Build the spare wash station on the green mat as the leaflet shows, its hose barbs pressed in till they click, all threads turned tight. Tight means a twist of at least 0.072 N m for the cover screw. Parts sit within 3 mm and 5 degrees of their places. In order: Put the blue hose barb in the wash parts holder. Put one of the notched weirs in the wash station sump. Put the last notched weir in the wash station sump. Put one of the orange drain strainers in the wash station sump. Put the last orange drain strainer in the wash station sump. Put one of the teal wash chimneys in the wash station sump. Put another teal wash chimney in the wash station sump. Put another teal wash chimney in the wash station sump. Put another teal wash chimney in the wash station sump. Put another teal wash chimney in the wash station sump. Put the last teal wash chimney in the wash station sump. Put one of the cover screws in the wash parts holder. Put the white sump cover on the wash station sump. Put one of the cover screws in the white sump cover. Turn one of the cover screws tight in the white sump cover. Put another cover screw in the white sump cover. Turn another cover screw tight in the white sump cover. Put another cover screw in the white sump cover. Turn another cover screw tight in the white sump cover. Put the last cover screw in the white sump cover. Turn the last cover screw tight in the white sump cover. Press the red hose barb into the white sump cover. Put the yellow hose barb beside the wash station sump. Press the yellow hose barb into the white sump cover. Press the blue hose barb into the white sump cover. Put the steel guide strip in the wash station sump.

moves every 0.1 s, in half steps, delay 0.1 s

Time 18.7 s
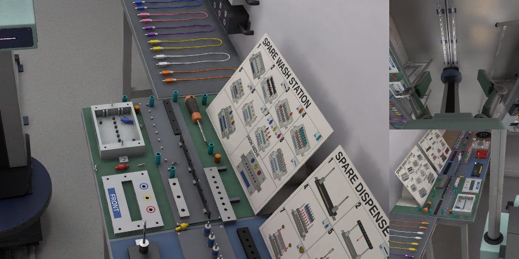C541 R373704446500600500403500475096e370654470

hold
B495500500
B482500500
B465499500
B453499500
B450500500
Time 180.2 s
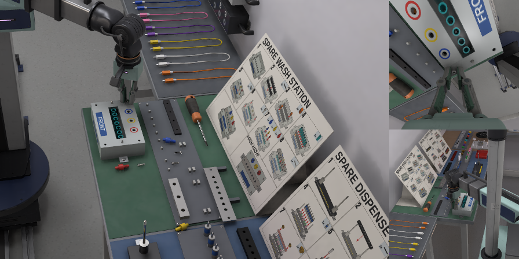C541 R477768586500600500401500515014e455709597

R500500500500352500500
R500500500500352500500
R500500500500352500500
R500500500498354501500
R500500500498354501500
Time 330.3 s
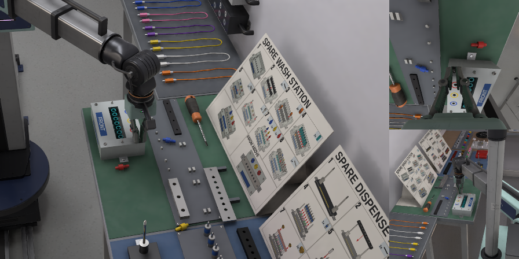C541 R488767546500600500404500473007e468709560

R500500500500648500500
R500500500500648500500
R500500500500648500500
R500500500500648500500
R500500500500648500500
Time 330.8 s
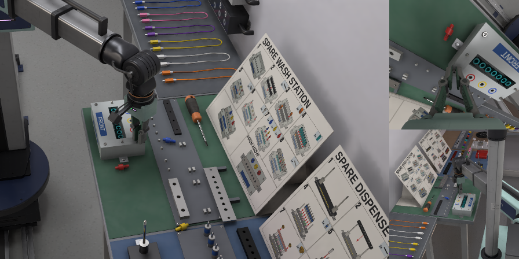C541 R488768546500600500427500569007e468709560

R500500500500648500500
R500500500500648500500
R500500500500640500510
R500500500500602500506
R500500500500558500500
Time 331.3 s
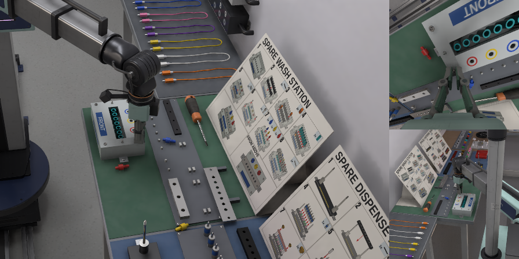C541 R488767546500600500519500598011e468709560

hold
hold
hold
hold
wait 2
R500500500500450500500
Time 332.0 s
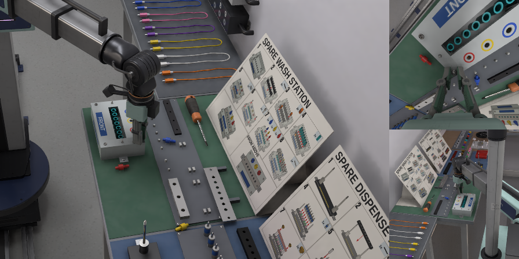C541 R488768546500600500535500594013e468709560

R500500500500402500500
R500500500500362500500
R500500500500348500500
R500500500500342500500
R500500500500342500500
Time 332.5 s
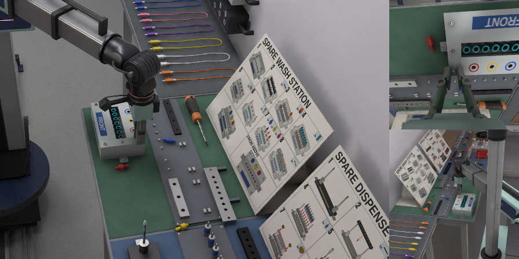C541 R488768546500600500464500593013e468709560

R500500500500340500500
R500500500500342500500
R500500500500340500500
R500500500500342500500
R500500500500340500500
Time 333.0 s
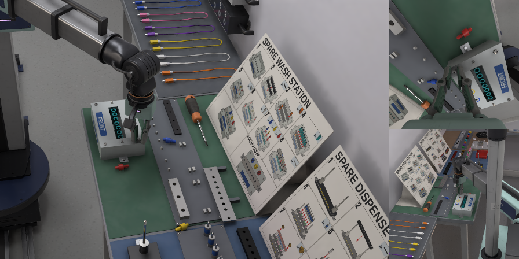C541 R488768546500600500400500510013e468709561

R500500500500342500500
R500500500500340500500
R500500500500342500500
R500500500500340500500
R500500500500342500500
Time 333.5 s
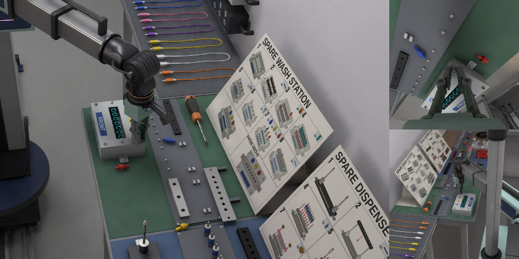C541 R488768546500600500446500416013e468709560

R500500500500340500500
R500500500500342500500
R500500500500340500500
R500500500500342500500
R500500500500340500500
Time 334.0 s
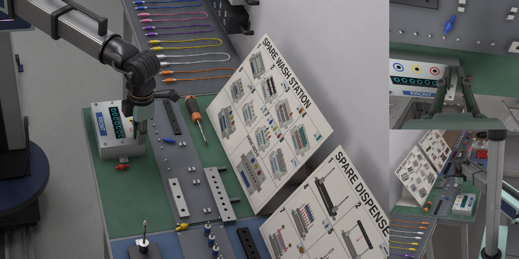C541 R488768546500600501552500414013e468709560

R500500500500342500500
R500500500499340498500
R500500500499342498500
R500500500500340500500
R500500500500350500486
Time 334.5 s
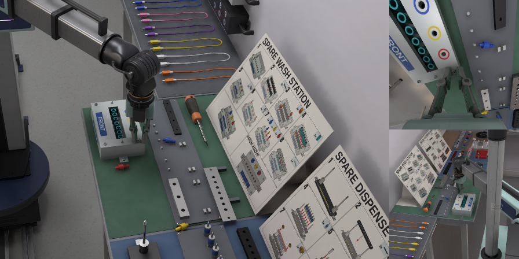C541 R488768546500600500600500507013e468709560

R500500500500390500500
R500500500500438500500
hold
hold
hold
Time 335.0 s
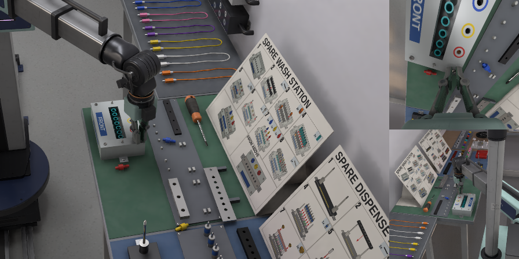C541 R488768546500600500578500562007e468709560

hold
hold
R500500500500548500500
R500500500500598500500
R500500500500638500500
R500500500500652500500
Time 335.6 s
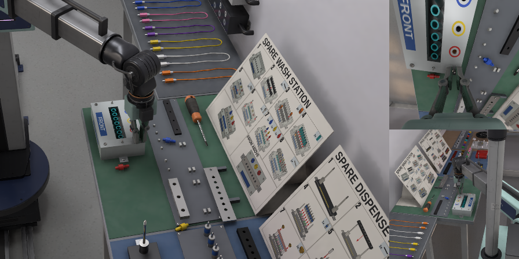C541 R488768546500600500593500536007e468709560

R500500500500658500500
R500500500500658500500
R500500500500660500500
R500500500500660500500
R500500500500660500500
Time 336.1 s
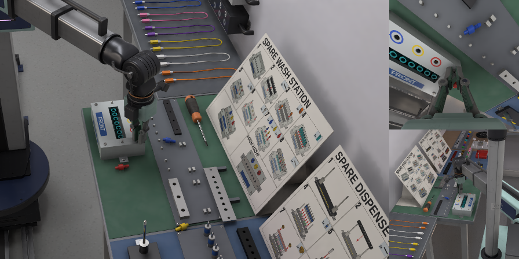C541 R488768546500600500575500434007e468709560

R500500500500658500500
R500500500500658500500
R500500500500658500500
R500500500500660500500
R500500500500660500500
